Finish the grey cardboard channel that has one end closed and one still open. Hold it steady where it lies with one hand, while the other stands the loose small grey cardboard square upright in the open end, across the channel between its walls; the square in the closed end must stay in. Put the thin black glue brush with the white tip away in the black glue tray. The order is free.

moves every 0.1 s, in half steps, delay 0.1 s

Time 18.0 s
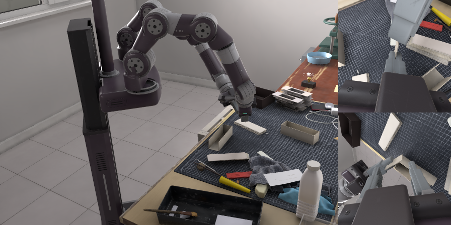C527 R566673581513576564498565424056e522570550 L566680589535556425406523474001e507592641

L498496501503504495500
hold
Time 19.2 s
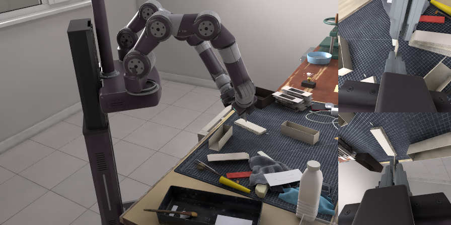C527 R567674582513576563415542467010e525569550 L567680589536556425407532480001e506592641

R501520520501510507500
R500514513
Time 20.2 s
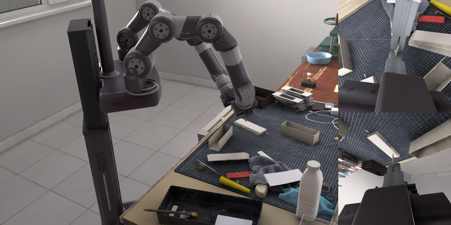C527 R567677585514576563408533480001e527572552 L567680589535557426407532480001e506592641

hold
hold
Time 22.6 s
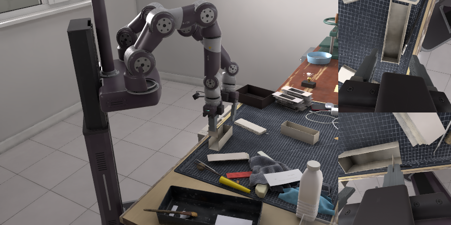C527 R533691580500600500449500414001e524564578 L547691605483594471414500550066e511586634

R499498498 L498498501
hold
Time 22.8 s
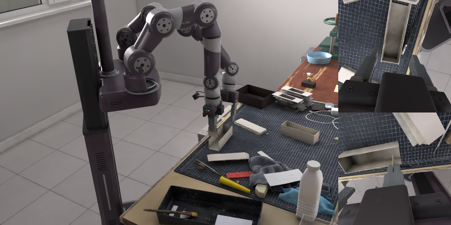C527 R533691580500600500449500414001e524564578 L547691605483594471414500550066e511586634

hold
hold
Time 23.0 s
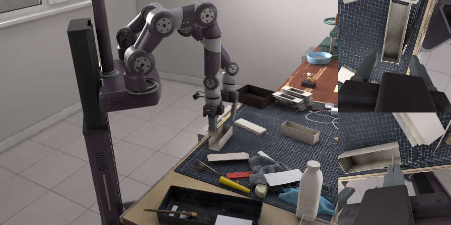C527 R533691580500600500449500414001e524564577 L547691605483594471414500550066e511586634

R499500498500488500500 L497518493500502500497
R500502497500476500500 L494540487
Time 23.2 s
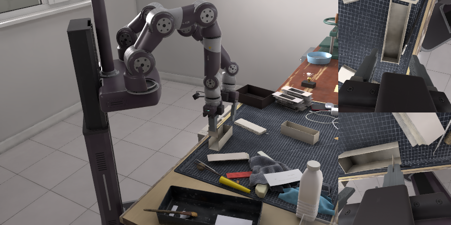C527 R533691580500600500450500413001e524564577 L547691605483594471414500550066e511586634

R503504497500466500500 L495550484498500501497
R503504497500458500500 L495548484
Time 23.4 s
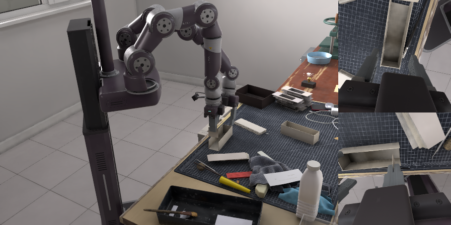C527 R534691579500600500460500408001e524564577 L547697603482594471414500551060e512590633

R502504496500454500500 L494540487500500500497
R502504496500456500500 L492528491
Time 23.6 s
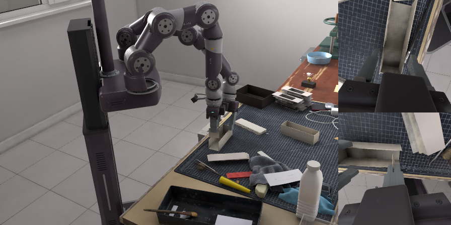C527 R534692579500600500476500403001e525565577 L547702601482594471414499551057e513596632

R500502497500466500500 L493514495
R499500498500478500500 L497502500499500498497
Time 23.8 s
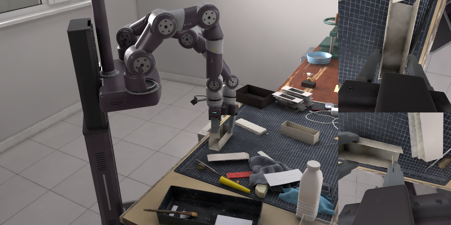C527 R535692578500600500492500400001e526566576 L546705600482594471414499551057e513599631

R499500498500488500500
R497500500 L497498503500500500497
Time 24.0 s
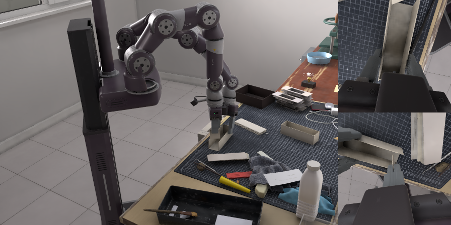C527 R535692578500600500499500400001e526566576 L546705600482594470414500551054e513599631

hold
L498498501500500500497
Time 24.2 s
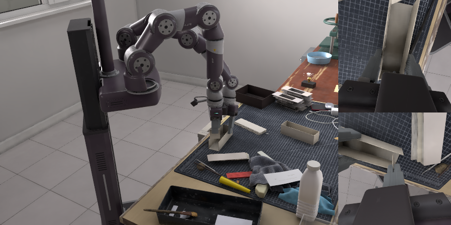C527 R535693578500600500500500400001e526566576 L546705600482594471414499551051e513599631

hold
L498498501500500500497
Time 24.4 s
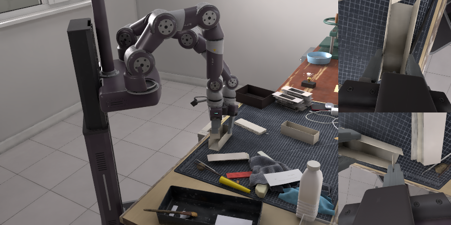C527 R535693578500600500500500400001e526566576 L546705600482594471414499551048e513599631

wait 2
R498504501
R498508501
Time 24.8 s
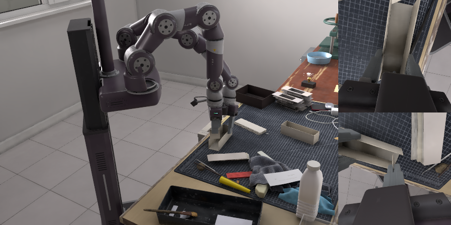C527 R535693578500600500500500400001e526566576 L546705600482594471414499551048e513599631

R497510500
R497508500
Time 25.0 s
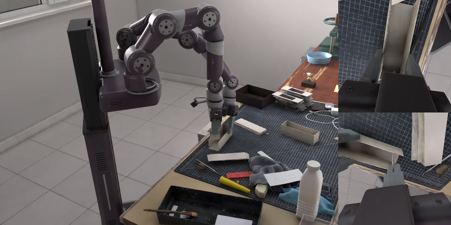C527 R535694578499600500500500400001e526567576 L546705600482594471414499551048e513599631

R498504501
hold
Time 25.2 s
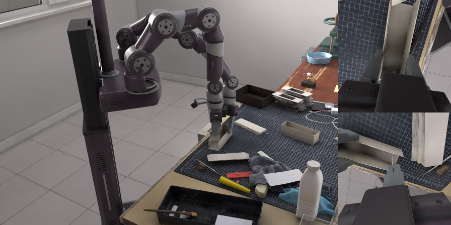C527 R535695578500600500500500400001e526568576 L546705600482594471414499551048e513599631

hold
hold
R494516499500504500500
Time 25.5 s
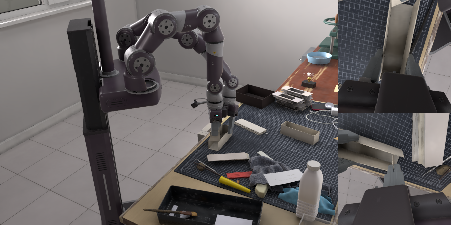C527 R535695578500600500500500400001e526568576 L546705600482594471414499551048e513599631

R493532501502510499500
R494532499502516499500
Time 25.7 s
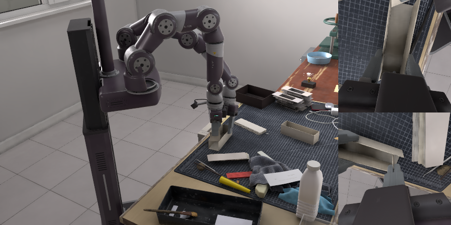C527 R535697578499600500499500400001e526570576 L546705600482594471414499551048e513599631

R493522498500520500500
R495514497500524500500
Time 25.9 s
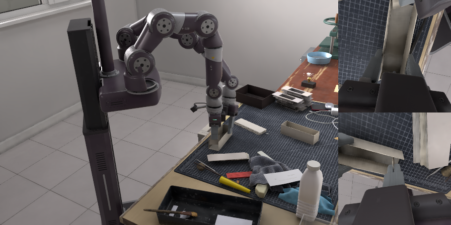C527 R534701578500600501493501400001e524574575 L546705600482594471414499551048e513599631

R496508495499526498500
R495506497500528500500
